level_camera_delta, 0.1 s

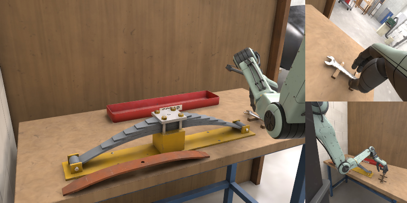R 460 431 1078, 6 100 2, 89 -6 45, 30, tips 19 32 149, 30 81 150, 8 81 150, -14 49 80. Base. Camera 516, 0 35 94, 100 0 0

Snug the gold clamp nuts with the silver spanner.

R522515512500506501500t500500500i500499500m500500500r500500500 B500500500
